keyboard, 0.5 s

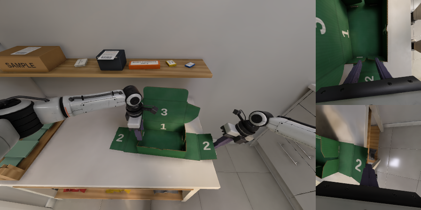R 313 594 301, -36 93 4, 93 37 -9, 0. L -93 530 339, 1 100 2, -3 2 -100, 52. Base. Head 0 44. Camera 1376, 0 69 72, 100 0 0

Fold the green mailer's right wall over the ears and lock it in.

R> a35 r43 w3 i2 j17 z79 L> z3
